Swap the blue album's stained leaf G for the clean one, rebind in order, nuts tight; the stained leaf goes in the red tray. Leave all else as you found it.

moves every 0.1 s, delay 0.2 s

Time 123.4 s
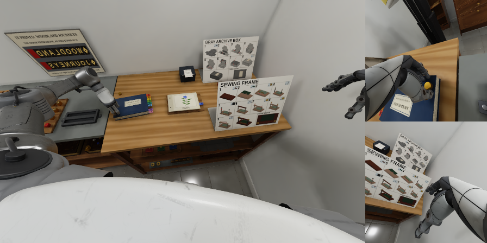C557 R632577320500600500517500599104t509490633i525612635m507613635r489613631e628482218 L390655370501600502435499576033t515474634i525425635m507424636r489455569e375575311 E509557

L501499499499557502500
L501499498499557502500
L501499498500558502500
L500499498500557502500
L500499498499557501500
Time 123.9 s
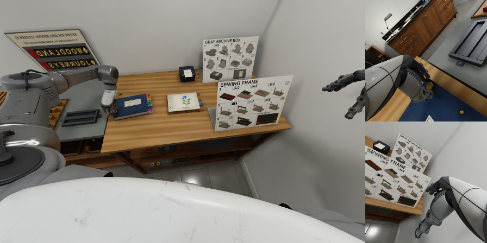C557 R632577320500600500517500599104t509490633i525612635m507613635r489613631e628482217 L390655370500600501534499594033t515474634i525425635m507425635r489456571e382568321 E509557

L500499498499556501500
L500499498500556501500
L500499498500556500500
L500499498500556500500
L500499498500556500500
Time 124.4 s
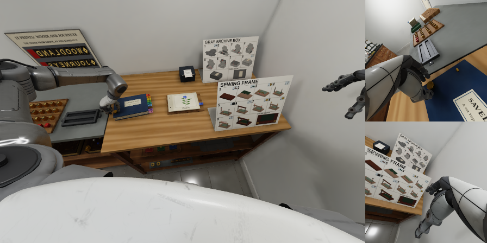C557 R632577320500600500517500599104t509490633i525612635m507613635r489613631e628482218 L390655370499600501600501504033t515474634i525425635m507425635r489456571e373554316 E509557

L500499498500556500500
L499500498500556500500e481479475
L499500498500556500500
L499501498500555500500
L498503498500552499500
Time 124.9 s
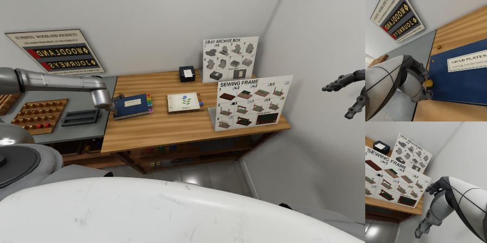C557 R632577320500600500517500599104t509490633i525612635m507613635r489613631e628482218 L390655370499600500561501420033t515474634i525425635m507425635r489456571e364545306 E509557

L498504498500549499500
L498502500500534499500
L498499501501514498500i500501500
hold
hold
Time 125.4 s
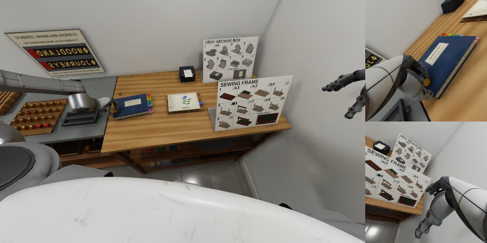C557 R632577320500600500517500599104t509490633i525612635m507613635r489613631e628482218 L390657369498600500484500401033t515474634i526424635m507424635r489456571e361537300 E509557

L500498499500499500500
hold
Lt500499500
L500501501500499500500t501495500i500503500m500504500
L501503503499498499500t501494500i500507500m500507500
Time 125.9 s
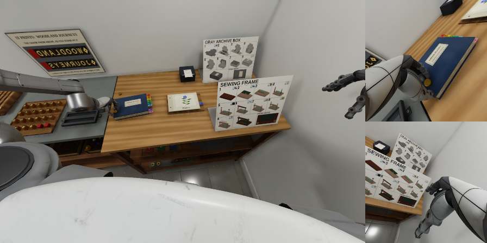C557 R632577320500600500517500599104t509490633i525612635m507613635r489613631e628482218 L390656370499600501483501401033t515474634i526424635m507424635r489456571e361536300 E509557

L502502502t501495500i500510500m500510500
Lt501494500i500505500m500505500
Lt501495500i500498500m500501500
L500501499t500497499i500503499m500502499
Lt502477492i498513496m500511495r500500498
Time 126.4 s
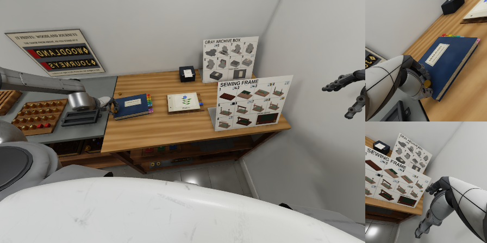C557 R632577320500600500517500599104t509490633i525612635m507613635r489613631e628482218 L390657371500600500485500401021t515469635i526431636m507432636r489456571e362537302 E509557

Lt505461481i497523492m499520490r500500497
L501501498500485500500t506454474i496526489m499524487r500500497e495511494
L501501498500464500500t506456475r500500497
L501500499500452500500t506457476i493520491m500521489r500500497e500520502
L502499501501448501500t504463481i489515494m502514493r500500497
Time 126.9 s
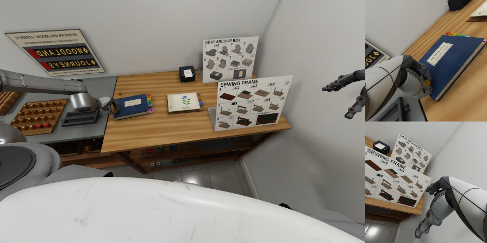C557 R632577320500600500517500599104t509490633i525612635m507613635r489613631e628482218 L390658371500600499501499400009t517462633i531438634m504437633r489456568e361538301 E509557

L502499502500447502500t503472487i490514495m503508497r500499497
L502500502499447501500t501481492i493516495m503506497r500499497
L500500501499446501500t500490496i493513496m504503498r500499497e523520530
L500500501499446501500t499498499i493509497m503499500r500499497
L500500501499446500500t498505501i495504499m503495501r500499497
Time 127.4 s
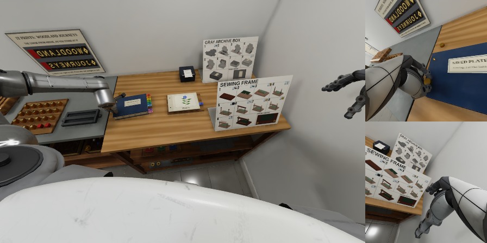C557 R632577320500600500517500599104t509490633i525612635m507613635r489613631e628482218 L390657371501600501583500444007t517459632i530432635m504440634r489455563e365549307 E509557

L500500501499446500500t498505501i496505499m502494501r500499499
L499500500499446500500t499502501i496507499r500500502e524519521
L499501500499446500500t500493498i496509498m501499500r500501504
L500500500499447500500t501482494i497511497m500508497r500501503
L500500499499447499500t503472488i497514495m499514494r500500501
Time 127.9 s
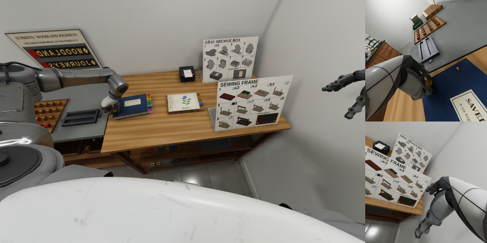C557 R632577320500600500517500599104t509490633i525612635m507613635r489613631e628482218 L390657371500600501592500539016t516466634i527432636m507435635r489454562e376559319 E509557

L500500499500446499500t503472488m499511494r500499498
L499500498500447500500t503473489i497515495m499510495
L498500498500447500500t502474490m500508497r500499498
L498500497500447500500t502475490m500506497r500499498
L498500497501447500500t501480493i498512497m501503499r500499498
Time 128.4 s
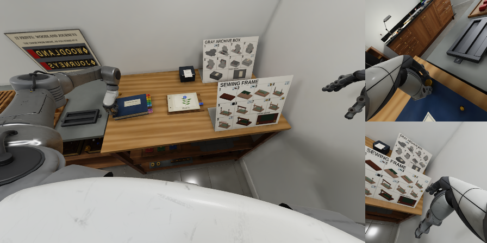C558 R632577320500600500517500599104t509490633i525612635m507613635r489613631e628482217 L391657371500600500517500599011t516464634i526433635m506441633r489454562e384570323 E509557

L498500496501447500500t500488496i499507498m501499500r500499498
L498500496501446499500t500493498i499504499m501497501r500499498
L497500496501446499500t499495499i499502500r500501500
L498500496500446499500t500492498i499503499r500501502
L498500496500447500500t501486496i499505499m500502500
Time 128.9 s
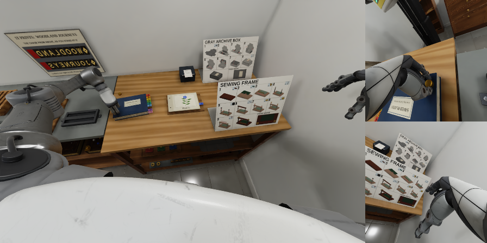C558 R632577320500600500517500599104t509490633i525612635m507613635r489613631e628482217 L390657371499600500427500568014t516466634i526434636m507439634r489453559e380577316 E509557

L498500496501447500500t501481494i499507498m500504499
L499500496501447500500t501480494i498508498m500505498
L500500495501446499500t501481494
L501500495502446499500t501484495r500500499e475488456
L502500496502461499500t500486496i499507498m500503499
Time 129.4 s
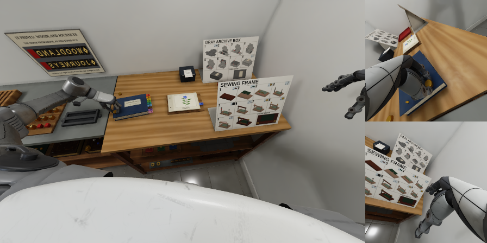C557 R632577320500600500517500599104t509490633i525612635m507613635r489613631e628482218 L390657372499600499403499476013t516465634i527433636m507439634r489454561e362577293 E509557

L503500496501482500500t500488496i499506498
Lt500489497m500502499
Lt500490497i499505498
Lt500491497i499504499m500501499
L502499498501502500500t500495499i499502500m500501500
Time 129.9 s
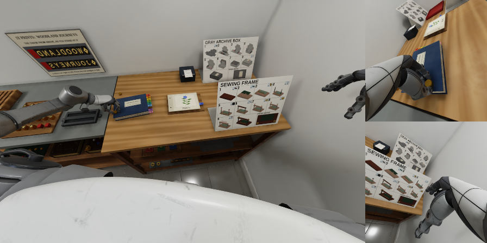C557 R632577320500600500517500599104t509490633i525612635m507613635r489613631e628482218 L390657371500600499424500435013t516465634i527433636m507438634r489454560e355572281 E509557

L502497498501504500500t500499500i500500501m500500501
L502497498501505500500t500501500i500499500m500499500
L502497498500505500500
L503497498500517500500i500499499m500498499
L503496498500538501500t500500499i500498500m500498500
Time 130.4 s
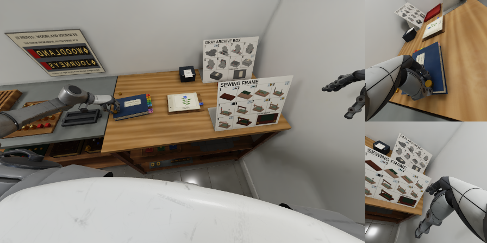C557 R632577320500600500517500599104t509490633i525612635m507613635r489613631e628482218 L390657371500600500421500439017t516467634i527432636m507437634r489454560e355572281 E509557

L503496499500551501500t499504500i500495500m500494500r500501501
L502496500500555500500t499508500i499493500m500488501r500502505
L502496500500556500500t499508500r500501506
L502497500499556501500t499503500m500494501r500500507
L501497500499556502500t500499500r500501506
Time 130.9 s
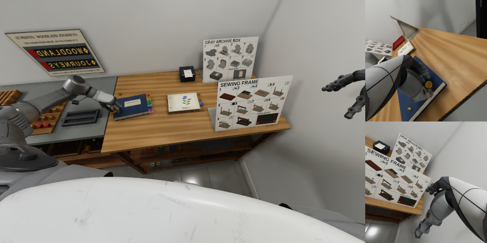C557 R632577320500600500517500599104t509490633i525612635m507613635r489613631e628482218 L391656371501600501401501512031t515473634i526426636m507427635r489455563e364578295 E509557

L501497500500555502500m500501500
L501497499500555502500r500501503
L501498499499556502500i500501500
L501498499499556502500
L500498499500556502500
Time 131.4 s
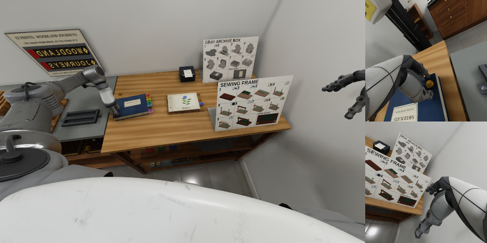C557 R632577320500600500517500599104t509490633i525612635m507613635r489613631e628482218 L391655371501600501470499595033t515474634i526424636m507425635r489456571e382574319 E509557

L500499499500556501500
L500499499500555501500
L500499498500555501500
L500498498500556501500
L501499498500555501500
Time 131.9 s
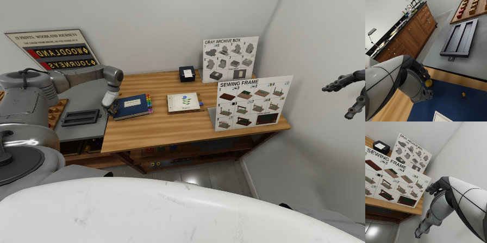C557 R632577320500600500517500599104t509490633i525612635m507613635r489613631e628482217 L391655371501600501559499581033t515474634i526425636m507425635r489456571e381567321 E509557

L501500498500555501500
L500502498500554500500
L500504498500554500500
L500503498501540500500
L500501498501518500500
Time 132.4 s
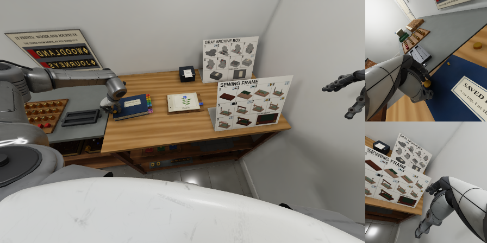C557 R632577320500600500517500599104t509490633i525612635m507613635r489613631e628482218 L391656371500600500599500490033t515474634i526425636m507425635r489456571e373556316 E509557

hold
hold
hold
hold
hold
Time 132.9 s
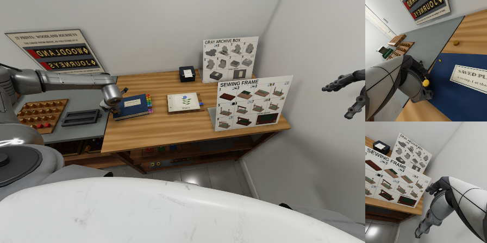C557 R632577320500600500517500599104t509490633i525612635m507613635r489613631e628482218 L391657370500600500593500464033t515474634i526425636m507425635r489456571e369552312 E509557

hold
hold
L500499499
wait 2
L498499498t500498500i500503500m500502500
L497500498499500499500t501495500i500506500m500506500
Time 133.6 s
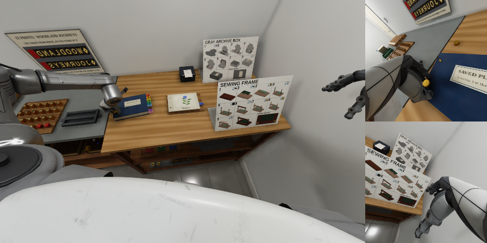C557 R632577320500600500517500599104t509490633i525612635m507613635r489613631e628482218 L391657370500600501594500465033t515474634i526425636m507425635r489456571e369552312 E509557

Lt501492500i500506500m500505500
L500500499t501496500i500506500m500505500
Lt501496500i500505500m500505500
Lt501497500m500505500
Lt500495499i499505499m500502499
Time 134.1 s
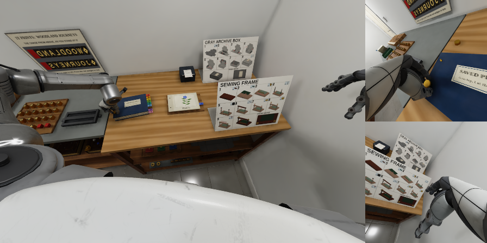C557 R632577320500600500517500599104t509490633i525612635m507613635r489613631e628482218 L391657370501600500594499465020t516467634i526431636m507431635r489456571e369552311 E509557

L501501499500496500500t502478492i498513495m500509495r500500498
L501501499500479500500t504464483i496520491m499516491r500500497
L501500500500460500500t504466484r500500497
L501499500500450500500t504466484i496520492r500500497
L501499500499448500500t504464482i497520492m500518491r500500497
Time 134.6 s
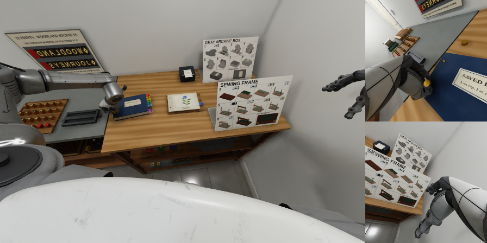C557 R632577320500600500517500599104t509490633i525612635m507613635r489613631e628482218 L391657370500600500599500485014t516464633i526433635m506434634r489456569e370554313 E509557

L500499499499448500500t503468484i498516494m500518491r500500497
L500499498500449500500t502473488i499511496m499517492r500499497
L501499498500449500500t501475489i499505498m498519492r500499497
L501498499500449500500t501476490i500499501m499521491r500499497
L501499500500449500500t500479492i499506498m499523491r500499497
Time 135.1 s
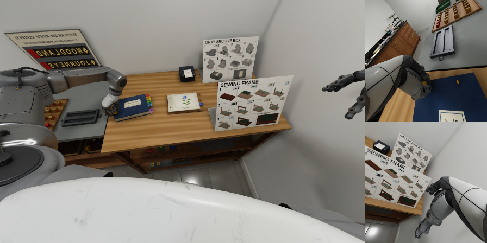C557 R632577320500600500517500599104t509490633i525612635m507613635r489613631e628482217 L390657370500600500568500573007t517460632i524445632m507429635r489456564e380565320 E509557

L501498501501449500500t501484493m499512496
L500498500501450500500t497515506i501496502m500491505r500501506
L500498499501450500500m502488506
L499499499500461500500m502488505
L498499498500482499500m501493502r500501505
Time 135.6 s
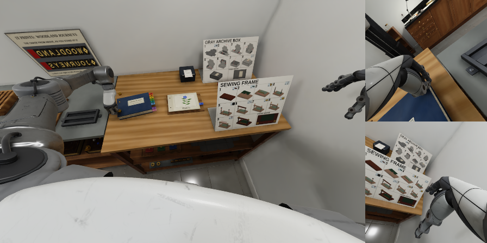C557 R632577320500600500517500599104t509490633i525612635m507613635r489613631e628482217 L391657371500600500480500598000t518453631i525439635m506439634r489456564e384574321 E509557

L500500498501496499500i500499500
Lt500501500
Lm500499501
L500498499t500502500i500498500m500497500
L500497499500502501500t499506500i500495500m500494500
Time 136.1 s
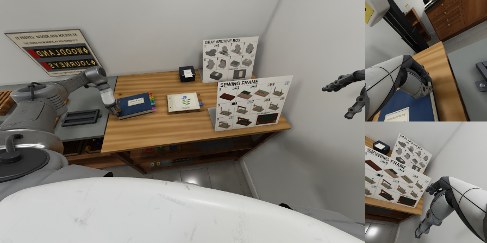C557 R632577320500600500517500599104t509490633i525612635m507613635r489613631e628482218 L390657371501600500455500589014t516463634i526435636m507432636r489457571e382577318 E509557

L501497499500503501500t499509500i500491500m500492499
L501497498500503500500t499508500i500492500m500495499
L500497498500511500500t499505500m499498499
L500497498500530500500
L502496499500545500500m500501500
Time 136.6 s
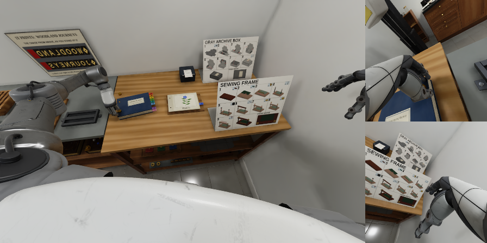C557 R632577320500600500517500599104t509490633i525612635m507613635r489613631e628482218 L390656370500600500460500592031t515472634i526426636m507424636r489457571e382576318 E509557

L502496499500551500500
L501496499500552501500
L500497498500551501500
L501498498500551500500
L501499498500552500500
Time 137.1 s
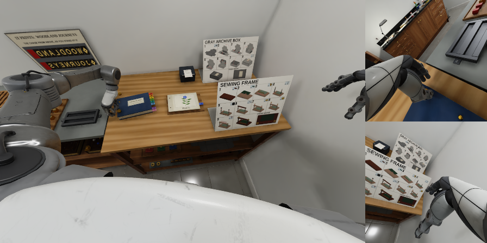C557 R632577320500600500517500599104t509490633i525612635m507613635r489613631e628482217 L390655370500600500543500590032t515474634i526425636m507425635r489457571e382569321 E509557

L501499497500552500500
L502500496499551500500
L502499496499551501500
L501499497500552500500t500501500
L500500497500552500500t500501500
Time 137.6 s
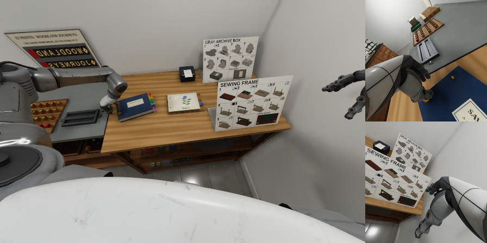C557 R632577320500600500517500599104t509490633i525612635m507613635r489613631e628482217 L391655370500600500599500516031t515473634i526425636m507425635r489457571e375558317 E509557

L498501496500552500500
L498503496500552499500
L499504497500552499500t499504500
L500504497501544499500t499506501
L500502498501524499500
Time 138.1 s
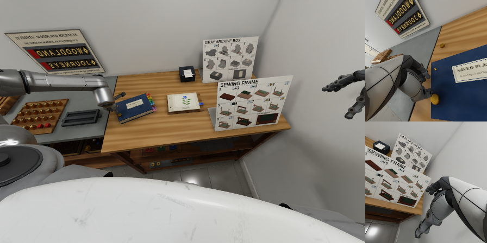C557 R632577320500600500517500599104t509490633i525612635m507613635r489613631e628482218 L391656370500600499569500428028t515470634i526425636m507425635r489457571e364548306 E509557

Lt500501500
Lt500499500
hold
hold
hold
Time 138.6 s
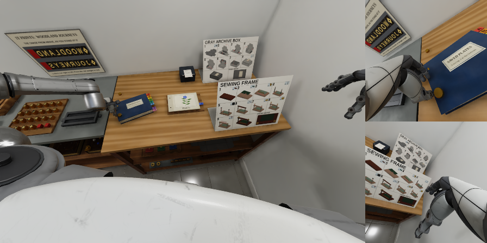C557 R632577320500600500517500599104t509490633i525612635m507613635r489613631e628482218 L391657370500600500544500410033t514474634i526425636m507425635r489457571e361545300 E509557

L499493499
L500487499
L504487496
L508492493
L513496490
L515498489
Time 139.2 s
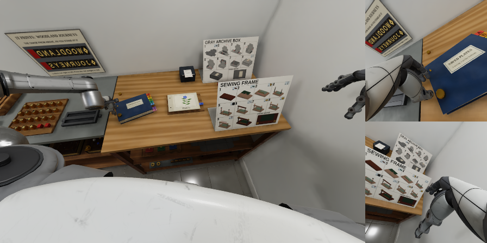C557 R632577320500600500517500599104t509490633i525612635m507613635r489613631e628482218 L391653369500600500544500410033t514474634i526425636m507425635r489457571e360542299 E509557

L515501489
L512502491
L508504494
L504507497e504505507
L501509498e504505507
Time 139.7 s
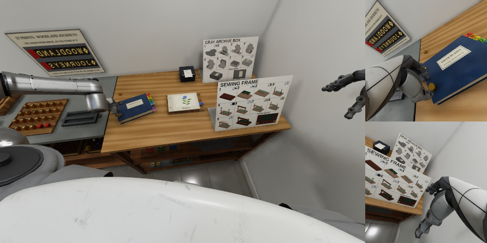C557 R632577320500600500517500599104t509490633i525612635m507613635r489613631e628482218 L398653365500600500544500410033t514474634i526425636m507425635r489457571e360543300 E509557

L500508499
L500505499
hold
hold
hold
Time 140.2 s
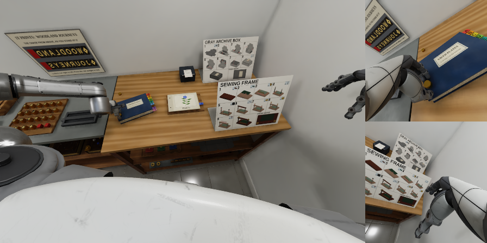C557 R632577320500600500517500599104t509490633i525612635m507613635r489613631e628482218 L399657364500600500544500410033t514474634i526425636m507425635r489457571e361545301 E509557

L500500498501500501500t501496500i500505500m500504500
L501501498t501493500i500506500m500505500
L501501498t501495500i500506500m500505500
Lt501495500i500506500m500505500
Lt501495500i500502500m500501500
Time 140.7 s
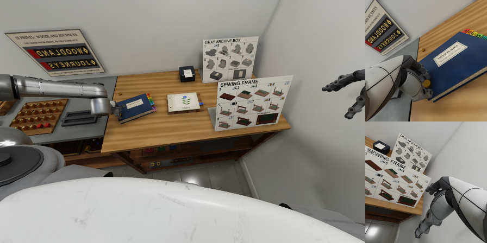C557 R632577320500600500517500599104t509490633i525612635m507613635r489613631e628482218 L399657364500600500544501410025t515470634i526430636m507429636r489457571e361546302 E509557

Lt501495500
Lt501492498i499507498m499506498
L500500499500496500500t503474490i497516495m499515494r500499497
L501500499500478500500t505461480i496524490m499522489r500500497
L501500499500458500500t504465482i496521491m499519490r500500497
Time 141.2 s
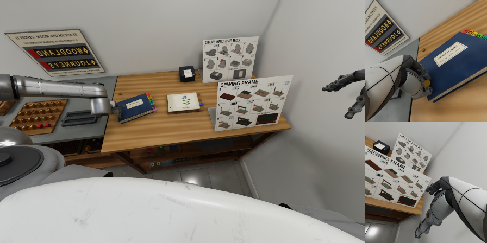C557 R632577320500600500517500599104t509490633i525612635m507613635r489613631e628482218 L399657364500600501545501411016t516464634i526433636m507431636r489457571e361546302 E509557

L501500499500449500500t502473487i497517493m499516492r500500497
L501500499500446500500t502477491i498514495m498514494r500500497
L501500498500446500500t502476490i498515494r500500497
L501499498500447500500t502474489i497516494r500499497
L501499499499447500500t502475490i497515495r500499497
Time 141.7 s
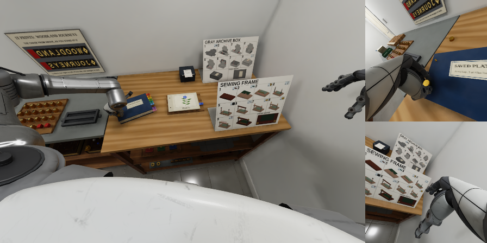C557 R632577320500600500517500599104t509490633i525612635m507613635r489613631e628482218 L399657364500600501596500471014t516463633i526434635m506432635r489456566e368555311 E509557

L500499499499446500500t502476490i497516494r500499497
L500499499500447500500t501476490r500499497
L500500498500447500500t501476490
L500500498500448500500t501477491i496515494m501511495r500499499
L500499499501448499500t501477491r500499499
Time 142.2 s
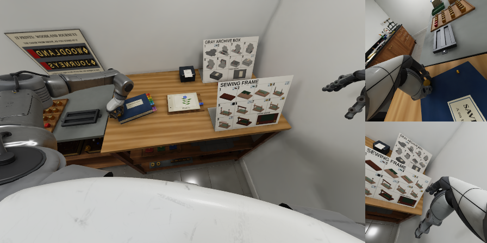C558 R632577320500600500517500599104t509490633i525612635m507613635r489613631e628482217 L399657364499600501576500566013t516463633i527434635m505434635r489455561e378566318 E509557

L500499499501448499500t501478492m501510496
L500499499501447500500t501478492i497515495
L500499499501447500500t501477491
L500499499501447499500t501476491
L500499498501448499500t501477491i497514495
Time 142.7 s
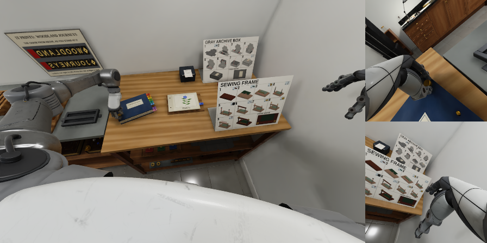C557 R632577320500600500517500599104t509490633i525612635m507613635r489613631e628482217 L399657364499600500485500599013t516464633i526434635m507434635r489454560e380575317 E509557

L500499498501448499500t500479492i497513495m500509496
L500499498501448500500t500480492
L500499498502447500500t500481493i497512496m500508497
L500499498502447500500t500480493
L500499498502447499500t501478491i497512495m500509496
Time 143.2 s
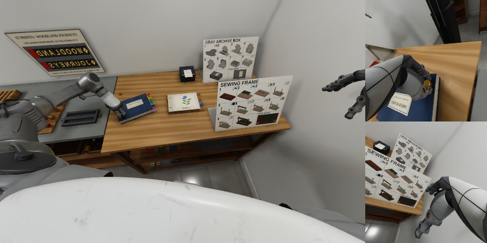C557 R632577320500600500517500599104t509490633i525612635m507613635r489613631e628482218 L399657364499600499409499542013t516464633i526435635m507434635r489454560e369580302 E509557

L500499498502447499500t501478492i497513495
L500499498502451500500t500478492
L501499498502469500500t501475490i497515494m499511495
Lt501474489i496515494
L501499499t501474490
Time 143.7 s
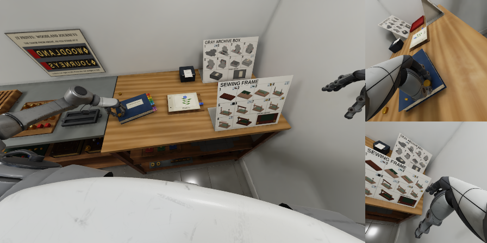C557 R632577320500600500517500599104t509490633i525612635m507613635r489613631e628482218 L399657364499600499413499451013t516464633i527435635m507434635r489454560e355575281 E509557

Lt501474489i496515494m500511495
Lt501479492i498512496m500509496
L500497499501502500500t500493498i499504499m500503499
L500496499500503499500t500501500i500499500m500499500
L500497499500504499500
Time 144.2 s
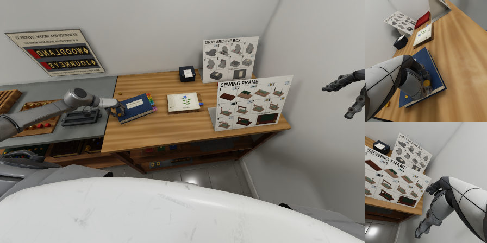C557 R632577320500600500517500599104t509490633i525612635m507613635r489613631e628482218 L399657364499600500414500449013t516464633i527435635m506434635r489454560e354573279 E509557

L501498500500507500500m500499500
L501497500500525501500t500500499i500499500m500499500
L501496500500545501500t500502500i500497500m500497500
L501496500500554500500t499507500i499492500m500492500r500501503
L501497501500556500500t499509501i499492500m501493500r500501506
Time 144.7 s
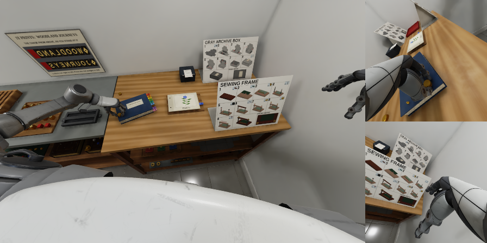C557 R632577320500600500517500599104t509490633i525612635m507613635r489613631e628482218 L399656364500600501403500475018t516466633i527432636m506432635r489454560e356575282 E509557

L501497501499556501500t499506501i499495500m501496500r500501506
L502497500499556502500r500501506
L502497499499556502500r500501505
L501498499499556502500r500501504
L501498499500556501500r500501503
